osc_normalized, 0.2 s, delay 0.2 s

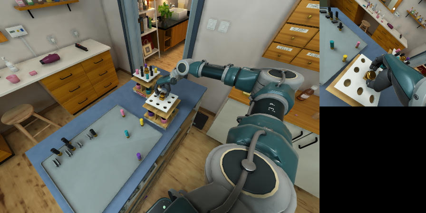R 547 -403 219, -4 6 -100, 91 41 -1, 34, tips 16 22 124, 24 71 125, 6 72 125, -10 41 61, -21 39 57. Base. Head -39 48. Camera 156 -56 715, 50 -42 -76, -63 -78 1

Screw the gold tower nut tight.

[-0.001, 0.002, 0.009, 0.014, -0.042, 0.590, 0.26, 0.000, 0.000, 0.000, 0.000, 0.000, 0.000, 0.000, 0.000, 0.000, 0.000, 0.000, 0.000, 0.000, 0.000, 0.000, 0.000, 0.000, 0.000, 0.000, 0.000]
